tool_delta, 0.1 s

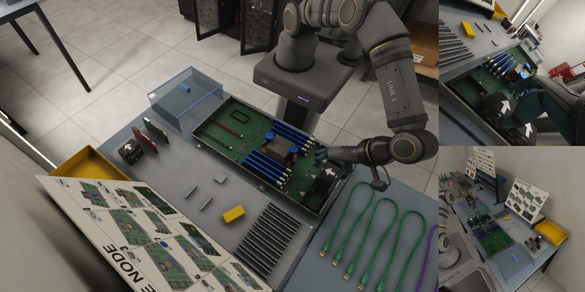R 271 609 341, 1 100 0, -78 0 63, 52, tips 12 7 105, 18 72 105, 4 72 105. Base. Camera 684, -4 81 58, 100 5 0

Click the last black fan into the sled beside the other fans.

R513523468500501500501t500500500i501500500m500500500 B500500500
